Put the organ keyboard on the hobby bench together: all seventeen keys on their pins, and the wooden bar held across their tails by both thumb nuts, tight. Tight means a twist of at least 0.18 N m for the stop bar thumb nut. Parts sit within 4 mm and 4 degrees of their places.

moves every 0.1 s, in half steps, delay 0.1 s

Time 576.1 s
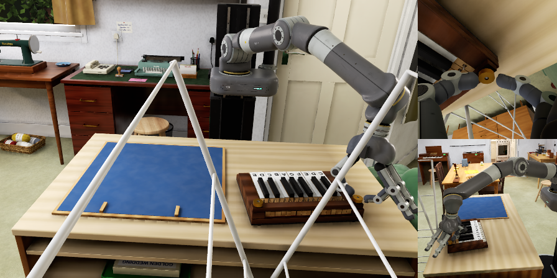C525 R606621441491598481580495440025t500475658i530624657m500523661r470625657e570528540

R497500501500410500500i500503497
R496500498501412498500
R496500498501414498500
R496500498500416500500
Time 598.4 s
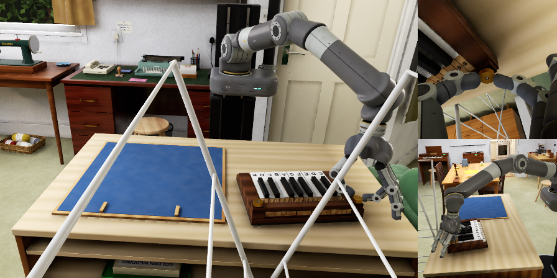C525 R606621441492598481579494438018t500478658i530598675m500519660r470595676e569526540

R503502499500560500500
R501502498500536500500
R500502500500516500500
hold
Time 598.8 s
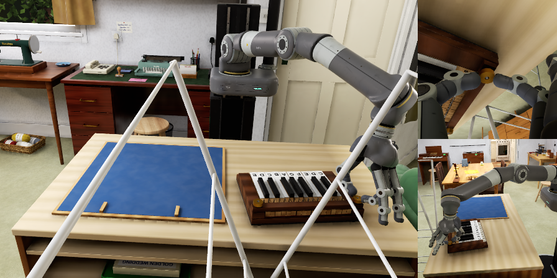C525 R606621441485598485548494412018t500478658i530598675m500519660r470595676e575538539

hold
R500502500500500500500t500506497i500499500m500488494
Rt500502499m500496498
Rt500499500i500501500m500501500
Rt500498500i500501500m500502500
Rt500496500m500504500
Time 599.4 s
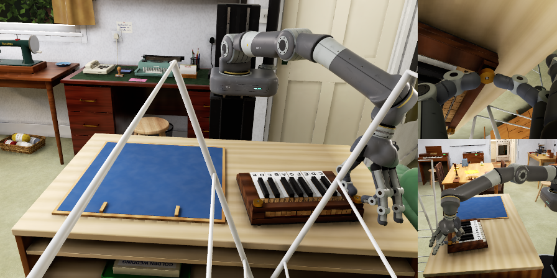C525 R606621441485598486547494412018t500478658i530599675m500519660r470595676e575538539

hold
Rt500498500i500503498r500504498
Ri500514492r500515492
Ri500520487r500520489
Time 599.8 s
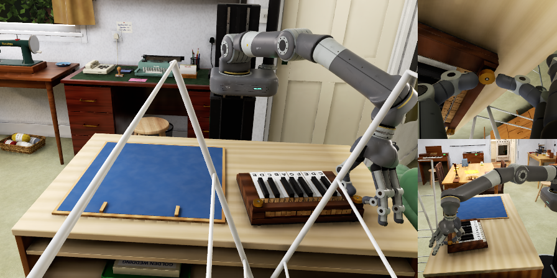C525 R606622441485598486548495412025t500475658i530600674m500523660r470597675e575538539

Ri500518487r500519488
R500498500500498500500t500501500r500515489
R500498500500488500500i500509492r500510492
R500500500500474500500i500508493
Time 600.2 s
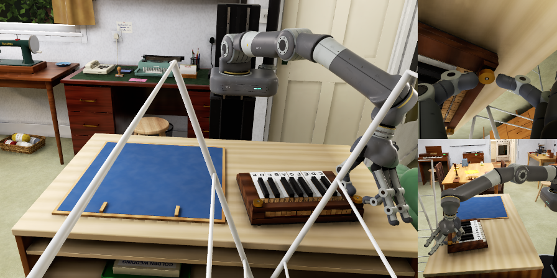C525 R606621441485598485549494413025t500475658i530616664m500523660r470620661e575538539

R497500501500448500500r500503497
R497498503500424500500i500506494
R497498503500414500500i500503497
R497498501500410500500i500503497r500501499
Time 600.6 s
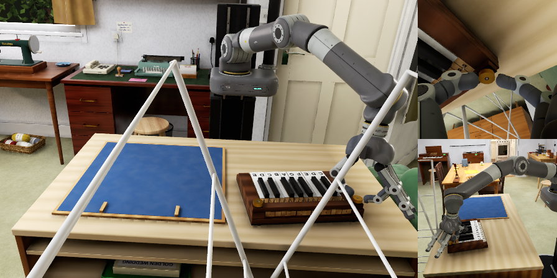C525 R606621441493598480583495444025t500475658i530620661m500523660r470624657e571528540

R497500501500408500500i500503497
R497500501500410500500i500503497
R497500501500414500500i500503497
R498498499501416498500
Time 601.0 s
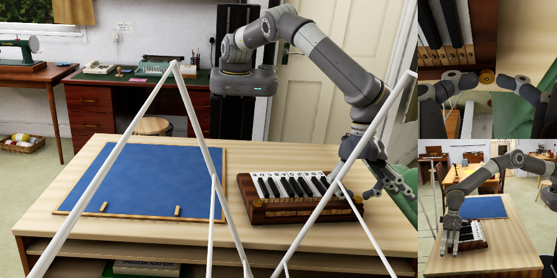C525 R606622441507598480599496511025t500475658i530617664m500523660r470624657e560522539

R498500499501418498500i500505496
R496502498500420500500e453540477
R498502499500424500500e454558471
R497500497501426498500i500505496e471564476
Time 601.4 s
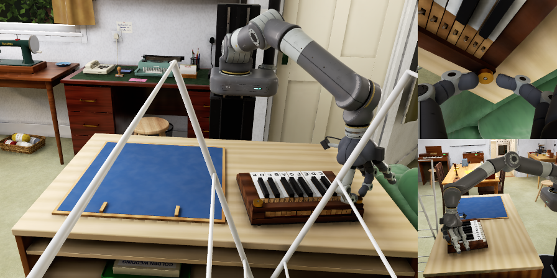C525 R606621442517598488574496567025t500475658i530620662m500523660r470624657e550527535

R497500497500432500500i500504496e490564483
R498500499500450500500
R500502500500468500500i500504496
R502500501500486500500i500503497
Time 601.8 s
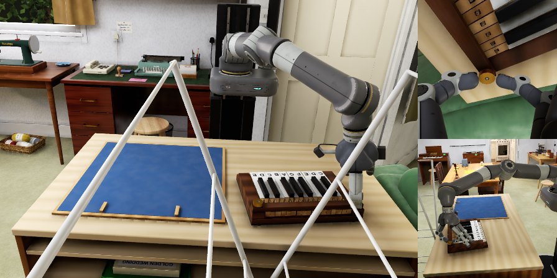C525 R605621441521598497537495593025t500475658i530620661m500523660r470624657e547539531

hold
hold
R500500500500500500500t500505500i500505496m500494499
hold
Rm500495500
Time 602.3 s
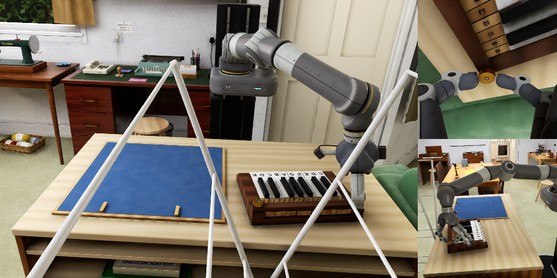C525 R605621441521598498534495594023t500476658i530620661m500522660r470624657e548541531

Rt500499500m500499500
Rt500502498i500501499m500495497r500498502
Ri500499501r500496504
Ri500498502m500495498r500495505
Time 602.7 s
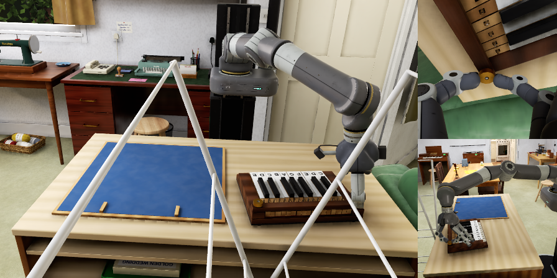C525 R605621441521598498534495594019t500477658i530622659m500519660r470624658e548541531

Rt500503499i500497502r500493506
R500500500500502500500t500504499i500497502m500494498r500495504
R500500500500512500500i500497502m500493497
R499500502500528500500t500505498i500493505m500492497r500497502
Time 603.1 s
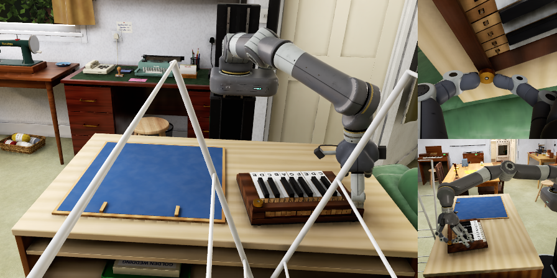C525 R605621441521598497536495593018t500477658i530618662m500519660r470617664e548541531

R501500503500548500500t500506498i500492506m500491496r500496503
R501502503500564500500t500506497i500492505r500494504e501448512
R503502503500574500500t500507497i500493504m500490495r500494504e526436520
R503502503500578500500i500494504m500489495r500495503e544440524
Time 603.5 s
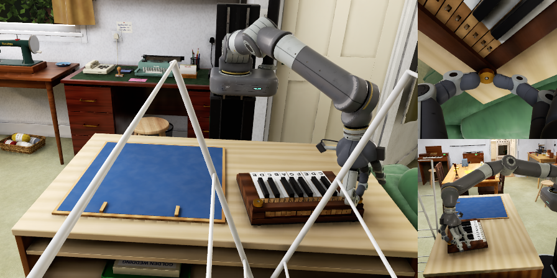C525 R606621441518598489570495572018t500477658i530609668m500519660r470612667e546533533

R502502501500580500500t500508496i500494503m500488494r500494503
R502502501500582500500i500494503r500494503
R502502501500584500500t500509496i500495503m500486493r500493504
R502502501500586500500i500496502r500494504
